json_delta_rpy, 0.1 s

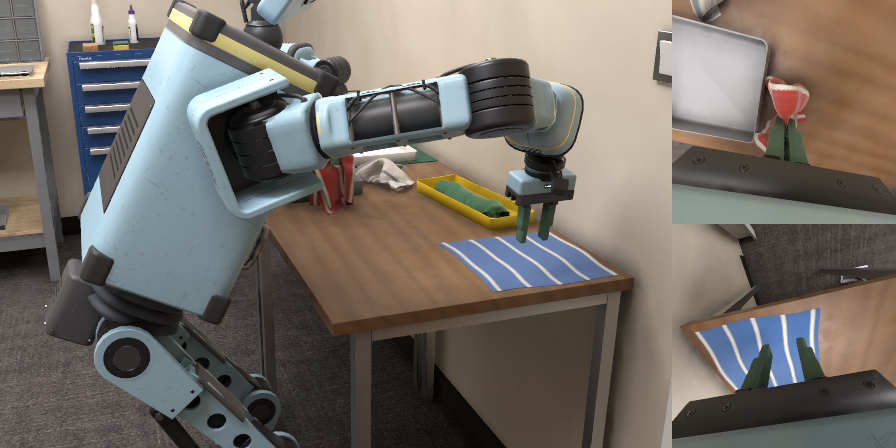R 565 -195 882, 0 14 -99, -100 0 0, 35. L 368 381 897, 0 0 -100, 4 -100 0, 3. Base. Camera -175 -1351 1381, 28 90 -34, 95 -31 -1

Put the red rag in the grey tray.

{"left": {"position": {"x": 0.3, "y": 2.1, "z": -1.0}, "rotation": {"roll": -0.2, "pitch": -0.1, "yaw": 0.2}, "grip": 0.01}}
